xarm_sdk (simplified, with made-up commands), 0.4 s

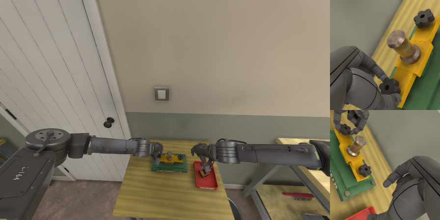R 461 -140 148, 0 1 -100, 86 50 1, 30, tips 12 10 104, 13 69 105, 6 36 62, -8 33 55, -18 33 50. L 519 54 71, 0 0 -100, -86 51 0, 12, tips 16 -23 104, 12 -57 105, 5 -38 53, -9 -36 47, -18 -35 43. Base. Camera 142 3 672, 81 3 -59, 4 -100 0
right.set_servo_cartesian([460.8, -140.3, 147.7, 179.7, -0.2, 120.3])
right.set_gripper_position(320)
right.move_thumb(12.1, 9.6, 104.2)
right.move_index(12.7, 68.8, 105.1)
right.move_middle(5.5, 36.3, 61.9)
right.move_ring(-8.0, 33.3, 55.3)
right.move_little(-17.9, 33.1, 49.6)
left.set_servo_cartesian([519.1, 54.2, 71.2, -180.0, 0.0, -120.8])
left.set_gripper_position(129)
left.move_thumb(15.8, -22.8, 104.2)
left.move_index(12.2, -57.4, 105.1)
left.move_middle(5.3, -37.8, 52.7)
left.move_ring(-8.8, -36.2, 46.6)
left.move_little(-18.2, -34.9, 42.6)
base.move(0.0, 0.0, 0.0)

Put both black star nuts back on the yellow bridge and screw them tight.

right.set_servo_cartesian([447.2, -156.0, 153.1, 180.1, -0.2, 119.9])
right.set_gripper_position(318)
right.move_thumb(12.3, 9.6, 104.2)
right.move_index(12.7, 69.2, 105.1)
right.move_middle(5.5, 36.3, 61.7)
right.move_ring(-8.0, 33.7, 55.0)
right.move_little(-17.3, 33.2, 50.0)
left.set_servo_cartesian([518.3, 53.4, 71.6, -180.0, -0.1, -121.3])
left.set_gripper_position(0)
left.move_thumb(7.9, -35.8, 100.2)
left.move_index(15.2, -42.0, 100.4)
left.move_middle(5.3, -37.8, 52.6)
left.move_ring(-8.5, -36.0, 46.7)
left.move_little(-17.8, -34.9, 42.6)
base.move(-0.2, -0.1, 0.0)
